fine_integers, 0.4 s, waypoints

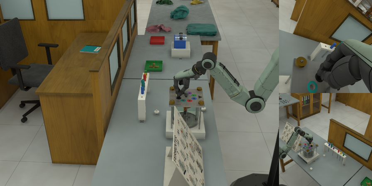R 524 -292 249, 7 -6 -100, 53 -84 9, 0, tips 20 57 145, 32 60 149, 8 57 148, -13 52 68. Base. Camera 1325 1106 1151, -32 -81 -49, -92 39 -3
52387,-29248,24869,29409,8517,701,0,2022,5689,14539,3154,5981,14948,804,5706,14755,-1341,5169,6769,0,0,0

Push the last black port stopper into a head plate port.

52672,-29712,23643,29566,8571,553,20,2410,8317,13141,2595,4428,14178,576,4467,13991,-1339,5132,6837,0,0,0
